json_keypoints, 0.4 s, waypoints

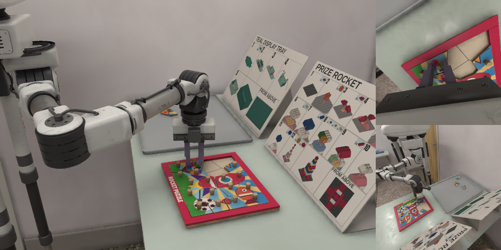R 646 -140 30, -1 0 -100, 98 -18 -1, 24. Base. Camera 472 -994 526, 17 90 -41, 98 -19 -2
{"arm": {"points": [646.9, -140.3, 150.4, 624.7, -136.3, 30.6, 667.5, -144.3, 30.3]}, "base": [0.0, 0.0, 0.000]}

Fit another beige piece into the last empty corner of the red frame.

{"arm": {"points": [646.7, -135.7, 173.3, 624.5, -131.4, 53.4, 667.2, -140.0, 53.1]}, "base": [0.0, -0.1, 0.000]}
